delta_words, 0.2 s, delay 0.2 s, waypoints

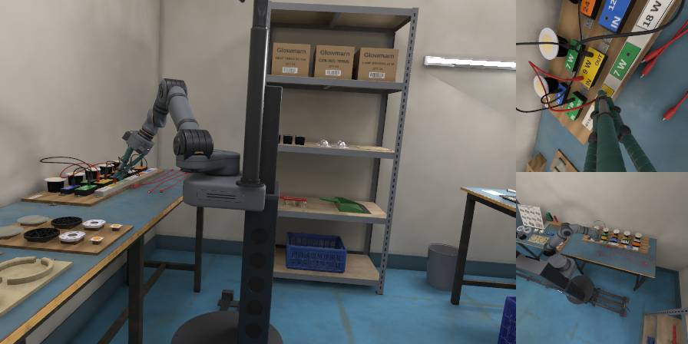R -577 291 1506, -52 85 -7, 33 28 90, 10. Base. Camera 1124, 1 16 99, 100 -6 0

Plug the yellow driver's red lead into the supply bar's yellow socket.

R down 18 near 1 tipright 1 close 10 B500500501
